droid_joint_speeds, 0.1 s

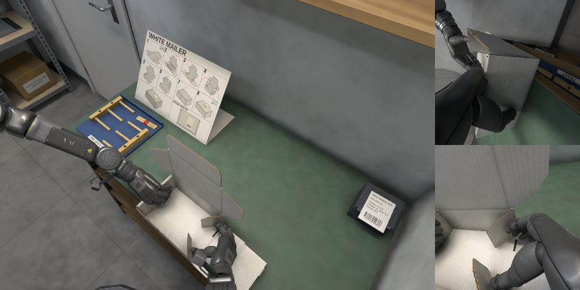R joints 64 65 -74 109 72 -28 65, 508 -181 56, 3 73 -68, 100 -7 -3, 83, tips 14 -2 125, 21 95 127, 4 97 126, -12 98 122, -27 95 107. L joints 113 26 -136 95 -12 12 61, 530 34 31, 54 -15 -83, 31 95 3, 4, tips 15 -37 123, 20 -58 125, 5 -54 126, -12 -52 120, -28 -52 109. Torso joints 267. Base. Camera 332 -366 862, 46 38 -81, 64 -77 0

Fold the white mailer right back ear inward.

[-0.05, -0.14, 0.07, 0.06, -0.35, -0.11, 0.35, 0.00, 0.007, -0.027, -0.011, -0.007, 0.018, -0.007, 0.000, 0.000, 0.000, 0.000, 0.000, 0.000, 0.000, 0.000, 0.000, 0.00, -0.01, 0.00, 0.00, 0.00, 0.00, 0.00, 1.00, 0.000, 0.000, 0.000, 0.000, 0.000, 0.000, 0.000, 0.000, 0.000, 0.000, 0.000, 0.000, 0.000, 0.000, 0.000, 0.000, 0.000, 0.000, 0.00]
